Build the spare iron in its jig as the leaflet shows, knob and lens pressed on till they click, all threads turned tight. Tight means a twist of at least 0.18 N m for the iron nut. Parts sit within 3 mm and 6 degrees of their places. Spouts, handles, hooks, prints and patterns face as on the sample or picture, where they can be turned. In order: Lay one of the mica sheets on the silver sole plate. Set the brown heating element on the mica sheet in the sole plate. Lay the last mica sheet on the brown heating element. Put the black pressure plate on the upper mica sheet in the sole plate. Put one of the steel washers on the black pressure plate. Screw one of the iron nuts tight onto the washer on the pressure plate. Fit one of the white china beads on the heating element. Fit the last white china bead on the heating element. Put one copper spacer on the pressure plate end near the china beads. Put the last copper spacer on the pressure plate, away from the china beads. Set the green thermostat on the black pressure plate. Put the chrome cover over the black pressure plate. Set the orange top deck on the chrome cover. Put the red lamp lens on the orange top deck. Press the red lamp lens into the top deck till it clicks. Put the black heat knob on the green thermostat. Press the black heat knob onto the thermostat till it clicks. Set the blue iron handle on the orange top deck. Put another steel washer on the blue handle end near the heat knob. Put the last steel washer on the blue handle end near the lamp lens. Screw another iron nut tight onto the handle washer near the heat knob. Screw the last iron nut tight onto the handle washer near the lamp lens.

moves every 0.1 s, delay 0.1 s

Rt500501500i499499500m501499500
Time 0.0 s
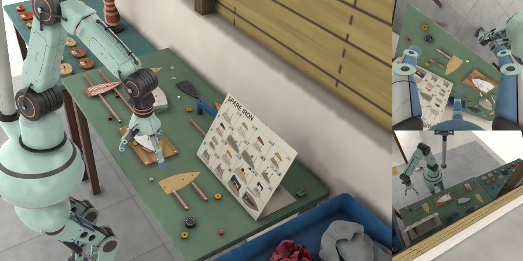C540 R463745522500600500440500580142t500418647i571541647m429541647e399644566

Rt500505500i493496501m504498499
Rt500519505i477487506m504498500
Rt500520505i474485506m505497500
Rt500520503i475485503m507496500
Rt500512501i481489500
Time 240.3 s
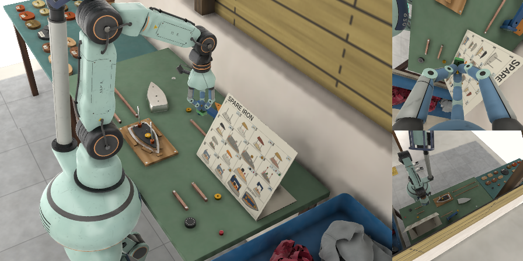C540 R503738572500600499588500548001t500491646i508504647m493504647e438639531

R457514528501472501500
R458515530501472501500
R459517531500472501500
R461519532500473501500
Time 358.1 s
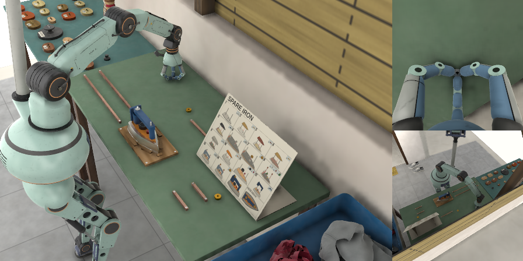C540 R473812730500600500585500553013t500485632i513507633m488507633e427708670

R499473486
R497474470
R495479456
R494483449
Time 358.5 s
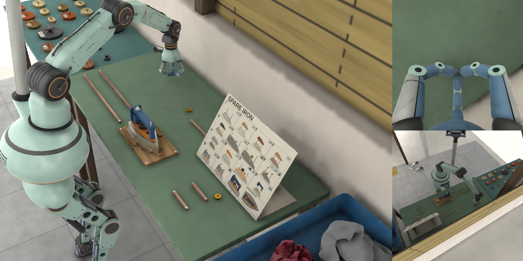C540 R472802721500600500585500553013t500485632i513507633m488507633e426695665

R494486448
R495487448
R494487448
R494487448
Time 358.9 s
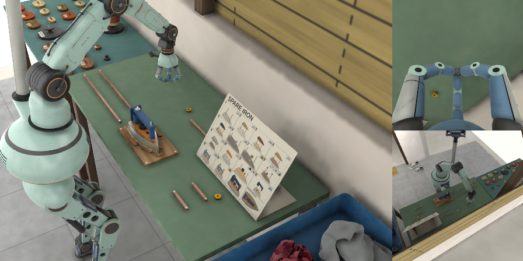C540 R470795698500600500585500553013t500485632i513507633m488507633e424677653

R494487448
R494488448500501500500
R495488448
R495488448
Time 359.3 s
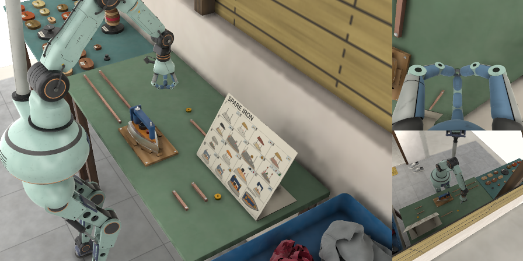C540 R467790675500600501585499552013t500485632i513507633m488507633e421665640

R494487448
R494487448
R494488448
R494488448
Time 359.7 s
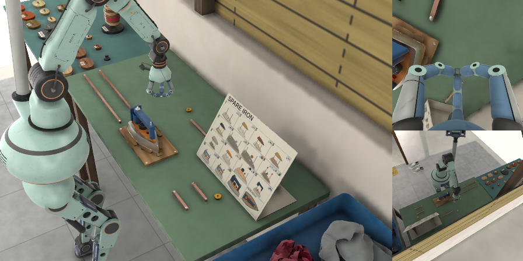C540 R464784652500600501585499552013t500485632i513507633m488507633e416656627

R494487447
R494487448
R494488448
R495488448
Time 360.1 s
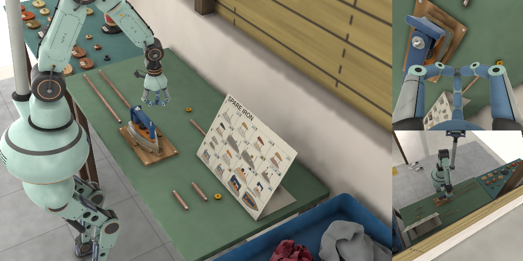C540 R461779629500600501585499552013t500485632i513507633m488507633e409649617

R495488448
R494490449498501501500
R495494453
R497501466
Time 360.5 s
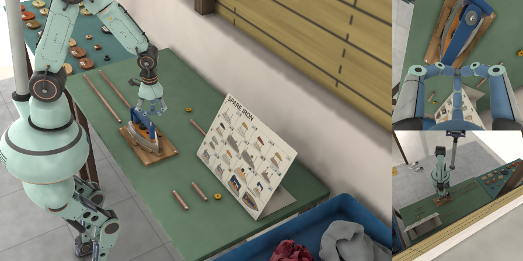C540 R459774607500600501586500552013t500485632i513507633m488507633e403646609

R499506480
R500506491
hold
hold
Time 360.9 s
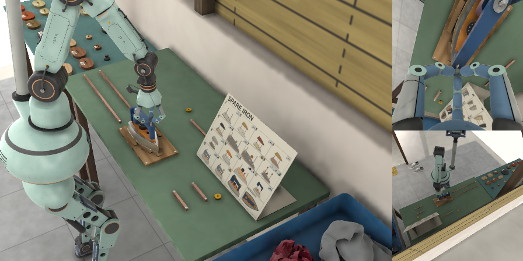C540 R458776599499600500586500551013t500485632i513507633m488507633e404646606

hold
R500502501
R499503501
R499504501
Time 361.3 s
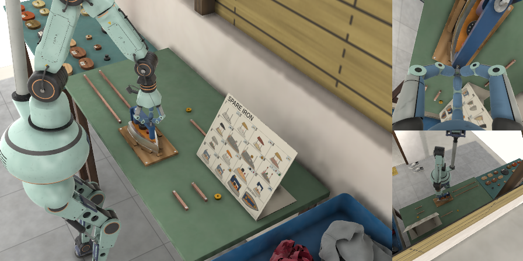C540 R458776599499600500586501551013t500485632i513507633m488507633e404646606

R500504501
R500504500
R500503500
R500502500
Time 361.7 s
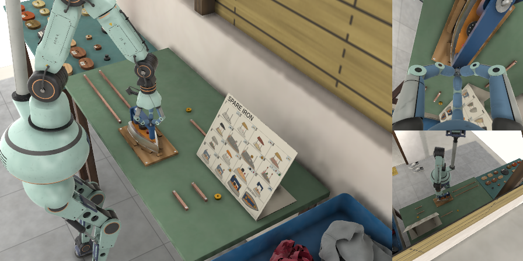C540 R458778599499600500586501551013t500485632i513507633m488507633e406647606

hold
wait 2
R500502500
R500505500
R500506500
